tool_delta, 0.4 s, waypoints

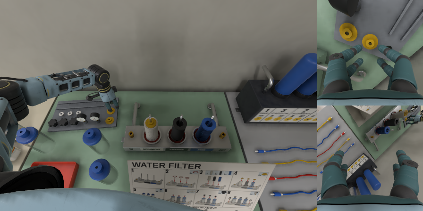R 495 247 147, -43 88 22, -72 -48 51, 112, tips 19 -66 131, 19 66 131, -19 66 131, -19 -66 131. L -247 644 442, 0 100 0, -49 0 87, 33, tips 19 25 131, 19 -25 131, -19 -25 131, -19 25 131. Base. Head 13 56. Camera 1501, 0 83 56, 100 0 0

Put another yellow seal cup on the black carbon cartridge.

R500500500501500499500m500500500r500500500 L500500526500500500500i500500500m500500500r500501500 B500500500 E500500
